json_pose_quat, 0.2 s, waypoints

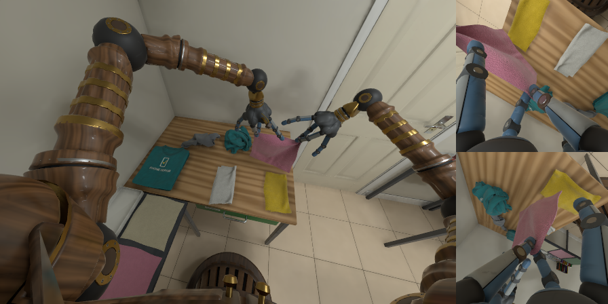R 721 -242 1136, 0 57 -82, -97 21 15, 0, tips 0 -4 181, 115 0 177, -7 12 182, -116 0 177. L 722 -28 1137, 9 -15 -99, -96 26 -12, 0, tips 0 4 181, 126 0 173, -1 -14 183, -115 0 177. Base. Head 11 49. Camera 115 12 1673, 64 12 -76, 18 -98 0
{"right": {"position": [0.721, -0.242, 1.136], "rotation": [0.184, -0.579, 0.757, 0.238], "gripper": 0.000, "thumb": [0.000, -0.004, 0.181], "index": [0.115, 0.000, 0.177], "middle": [-0.007, 0.012, 0.182], "ring": [-0.116, 0.000, 0.177]}, "left": {"position": [0.722, -0.028, 1.137], "rotation": [0.011, 0.604, -0.792, 0.085], "gripper": 0.000, "thumb": [0.000, 0.004, 0.181], "index": [0.126, 0.000, 0.173], "middle": [-0.001, -0.014, 0.183], "ring": [-0.115, 0.000, 0.177]}, "base": [0.000, 0.000, 0.000], "head": [0.184, 0.855]}

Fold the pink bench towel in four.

{"right": {"position": [0.705, -0.238, 1.133], "rotation": [0.186, -0.544, 0.788, 0.222], "thumb": [0.000, 0.010, 0.174], "index": [0.116, 0.000, 0.177], "middle": [0.000, -0.010, 0.168]}, "left": {"position": [0.725, -0.029, 1.133], "rotation": [0.015, 0.566, -0.821, 0.073], "thumb": [0.000, -0.011, 0.173], "index": [0.128, 0.000, 0.172], "middle": [0.000, 0.010, 0.168], "ring": [-0.116, 0.000, 0.176]}, "base": [0.001, 0.000, 0.000]}
